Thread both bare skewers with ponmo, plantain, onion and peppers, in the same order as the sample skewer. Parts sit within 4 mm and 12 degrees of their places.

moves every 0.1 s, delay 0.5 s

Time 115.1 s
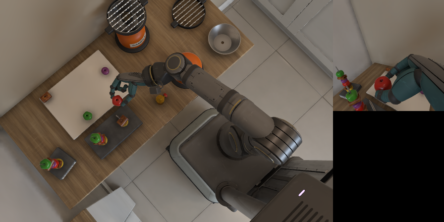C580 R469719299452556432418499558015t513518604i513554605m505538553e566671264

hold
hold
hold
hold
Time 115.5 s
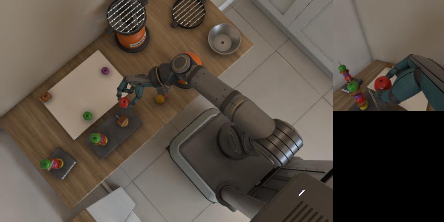C580 R471721299453556432418500557015t513518604i513554605m505538553e567671264

hold
R496500497
R493500492
R488500486
R485501482t502511498
R485502481
R486503482
R489503486
R493503491
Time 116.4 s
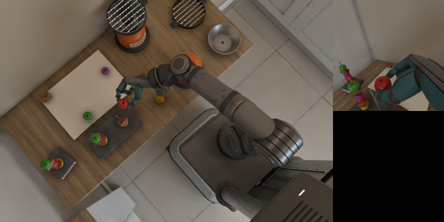C580 R470721297453556432418500557015t513518604i513554605m505538553e567671264

R496504495
R498505498
R499505500
R500505501
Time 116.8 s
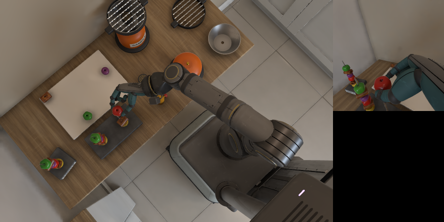C580 R466722292453556432418500557015t514518605i513554605m505538553e567671264

R501506502
R501507502
R500509502
R500511501
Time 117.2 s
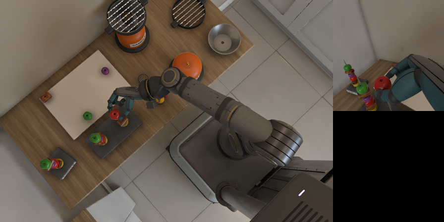C580 R464723290453556432418500557015t514518605i513554605m505538553e566671264

R500514501
R500519501
R500526501
R500532501
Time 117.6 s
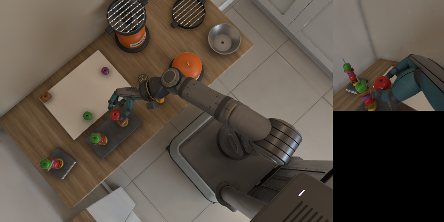C580 R464725290453556432418500557015t514518605i513554605m505538553e566671265

R500539501
R501544500
R501547501
R501546500
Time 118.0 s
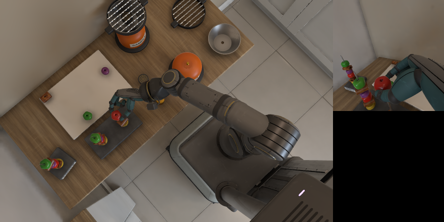C580 R464729290453556432418500557015t514518605i513554605m505538553e565670267

R500539501
R500530501
R500520501
R501513501
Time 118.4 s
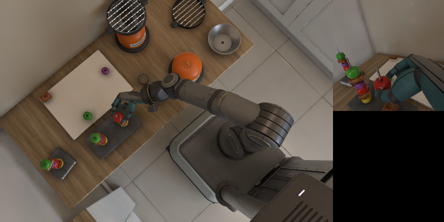C580 R464743290453555432418500557015t514518605i513554605m505538553e561671277

hold
hold
hold
hold
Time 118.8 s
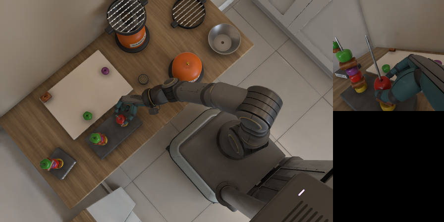C580 R464753290453555432418500557015t514518605i513554605m505538553e557673285

R500500501t500509498i500493498
Rt500503500i500498500
Rt500499500i500501500
R500498501t500498500i501501500
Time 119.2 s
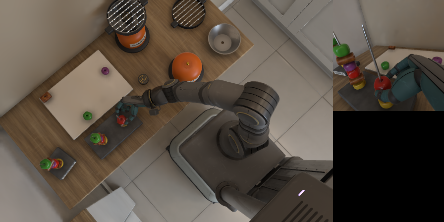C580 R464755290453556432418500557015t514518605i513554605m505538553e556673287

R501494502t500498500i500501500
R501488502500501500500t500498500i500502500
R503476505501504500500t500495500i500507500m500500501
R505464507501508499500t500490500i500513500m500499505
R506451512501514499500t499488500i500515500m500500505
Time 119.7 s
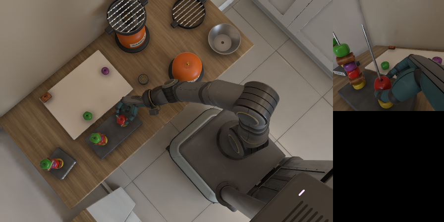C580 R464755290453556432418500557018t514517605i513556605m505538553e556673287

R507443517501519499500t499493500i500511500m500500505
R506440523501523499500m500500505
R505442528502525499500
R503447535502526498500
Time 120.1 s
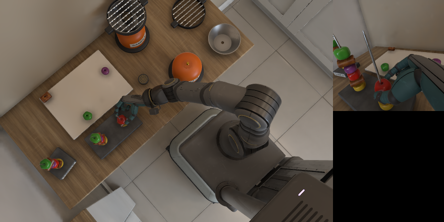C580 R464752291452556432418500558022t514514605i513559605m505538553e558672284

R500455541502526498500m500500501
R498467548501527498500
R495480553501527498500
R492498555501527498500
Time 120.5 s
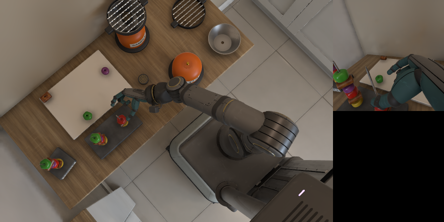C580 R466735296441558444431500572039t513504605i513574605m505537561e568671262

R490513554501527498500
R489529550501527498500
R490542545501526498500
R490554537501525498500
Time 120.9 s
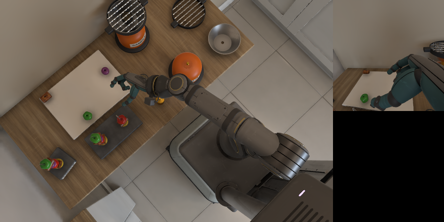C580 R466722309430560462453500588039t513504605i513574605m505537562e569672256

R491562530500522498500e475506568
R492566522500517499500
R493565515
R495555509
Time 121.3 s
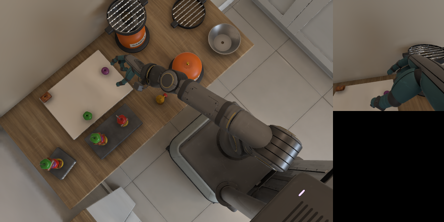C580 R464725323424562481476500597039t513504605i513574605m505537562e565671262

R497542505
R499525502
hold
R500505500
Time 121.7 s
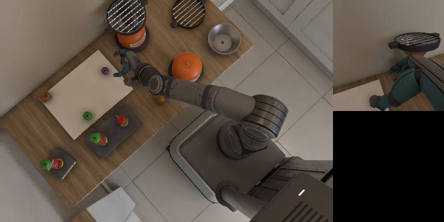C580 R460744335423564500501500600039t513504605i513574605m505537562e557673286

hold
hold
hold
R489502501t500501500i500498500
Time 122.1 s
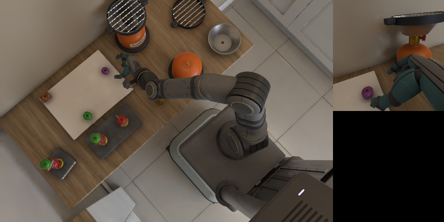C580 R459756337423564503504500600039t513504605i513574605m505537562e553676294

R479505502t500503500i500495500
R472511502
R471516502t500503500i500495500
R476519502t500503500i500495500
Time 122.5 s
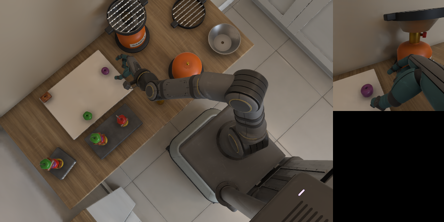C580 R459758336423564503504500600039t513504605i513574605m505537562e552677295

R481521502t500503500i500495500
R487519501t500503500i500495500
R492516501t500503500i500495500
R497511500t500504500i500495500
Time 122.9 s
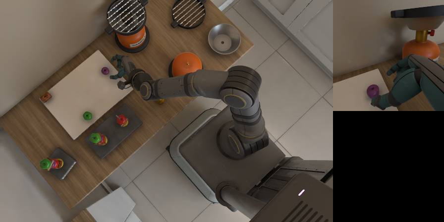C580 R454760337423564503504500600034t513506605i513570605m505537562e549679298

Rt500504500i500495500
Rt500504500i500495500
R500501500t500505500i500495500
Rt500505500i500495500
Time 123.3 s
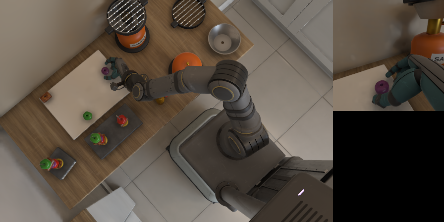C580 R447766337423564503504500600027t513510605i513563605m505537562e542686305

Rt500505500i500494500
Rt500501500i500498500
Rt500505499i500495498
Rt500510498i501491497m500500497
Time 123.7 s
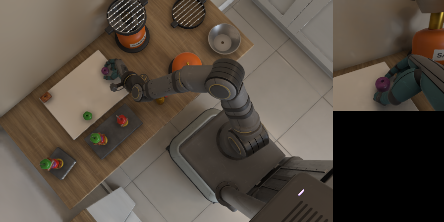C580 R447768337423564503504500600020t513515605i513557606m505537562e541687306

Rt500512497i501489496
hold
Rt501512498i502489497m500500497
R500498501
R500493501m500500497
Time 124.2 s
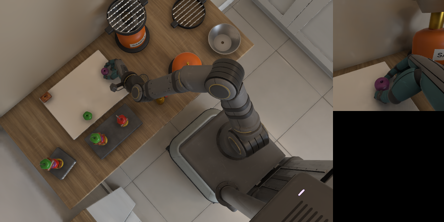C580 R447768337423564503504500600017t513516605i513555606m505537562e541687306

R498486502500499500500t501508499i501492498
R497474502500496500500t500505499i500494499m500500498
R495461502500492500500t501505499
R495447500500487500500
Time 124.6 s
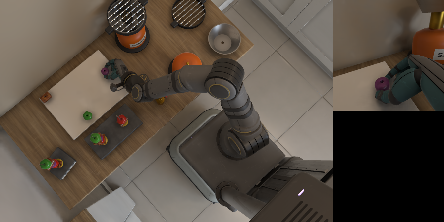C580 R447768337423564503504500600015t512518604i513554605m505537558e541687306

R496437497500482500500m500500501
R499432492500479500500
R503434488500477499500
R505444485500479500500e516481455
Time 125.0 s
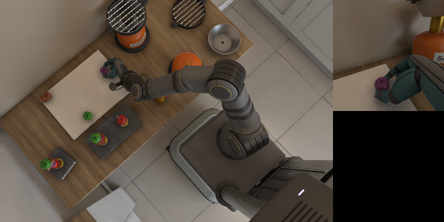C580 R446764337423564501502500600016t512518605i513554606m505537555e543684303

R506454485500482500500e510487459
R506462485500485501500e509491468
R510462481500484501500e515491475
R517461474499481501500
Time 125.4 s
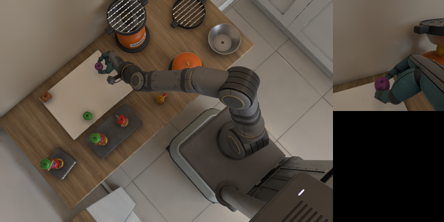C580 R445748336424564490487500599016t513517605i513554606m505537556e549678297

R524461464499478500500
R530464457499476500500
R535472451500476500500t500507499i501493498
R539481448500476500500t500509499i502492498m500500499
